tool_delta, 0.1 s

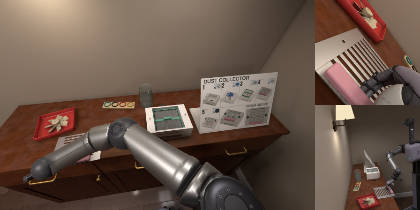R -392 614 239, 0 100 0, -22 0 98, 19, tips 13 22 104, 19 53 105, 6 54 105, -8 34 52. Base. Head -33 46. Camera 1485, 0 72 70, 100 0 0

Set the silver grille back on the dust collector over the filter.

R499500498497500499485t502525491i498487495m500489495r500500498 B500500500
